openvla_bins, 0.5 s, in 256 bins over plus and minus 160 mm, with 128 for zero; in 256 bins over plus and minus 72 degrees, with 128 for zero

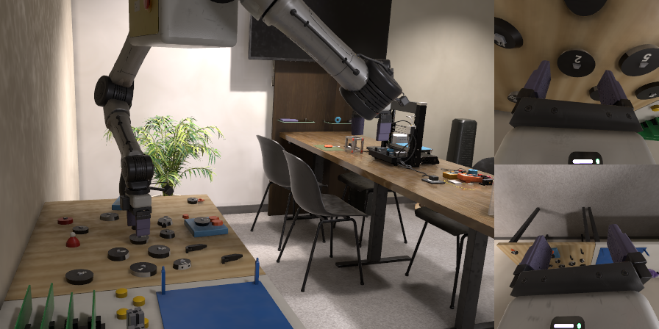R 351 -89 1323, -4 98 22, 45 21 -87, 94. L -316 179 1341, -4 98 21, 48 20 -85, 80. Base. Camera 1323, 4 -98 -22

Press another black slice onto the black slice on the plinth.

128 128 128 128 128 128 255 128 145 133 128 128 128 217 128 128 128
